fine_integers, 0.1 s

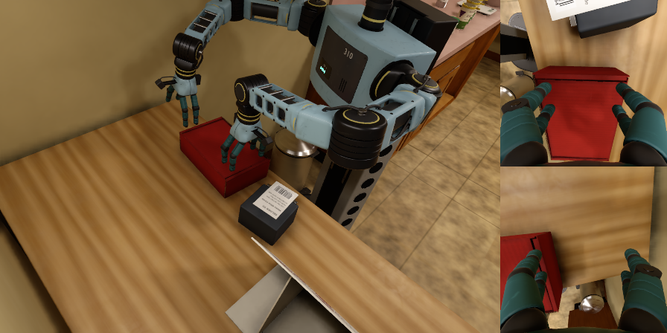R 518 -209 888, 9 -8 -99, 21 -97 10, 112, tips 19 -66 131, 19 66 131, -19 67 131, -19 -66 131. L 404 59 895, 0 0 -100, 95 31 0, 90, tips 19 53 132, 19 -53 131, -19 -52 132, -19 53 131. Base. Camera 714 689 1541, -34 -63 -70, -92 37 11
51829,-20948,88824,30344,3262,1222,11170,1857,-6648,13107,1857,6577,13124,-1857,6655,13132,-1857,-6552,13120,40412,5906,89463,-18431,-25417,47,8999,1859,5316,13160,1857,-5303,13147,-1857,-5240,13150,-1857,5280,13130,0,0,0

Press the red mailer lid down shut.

51904,-20935,88770,30343,3263,1215,11118,1857,-6563,13149,1857,6571,13145,-1857,6648,13138,-1857,-6527,13167,40405,6008,89428,-18430,-25419,27,9036,1859,5339,13156,1857,-5255,13139,-1857,-5208,13141,-1857,5242,13119,-2,-2,-3
